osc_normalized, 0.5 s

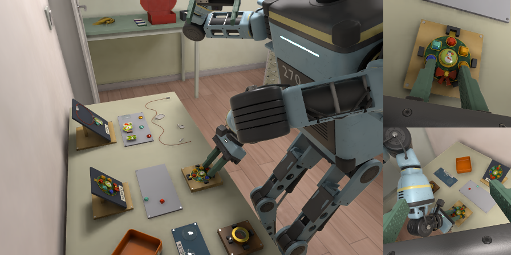R 351 -124 1252, 43 73 -53, 85 -52 -2, 110. L 387 10 832, 64 3 -76, 5 -100 1, 32. Camera 625 614 1429, -24 -79 -56, -96 29 0

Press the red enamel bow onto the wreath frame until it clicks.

[0.000, 0.001, 0.000, 0.000, 0.000, 0.000, -1.00, 0.000, 0.003, 0.080, 0.000, 0.000, 0.000, -0.27]
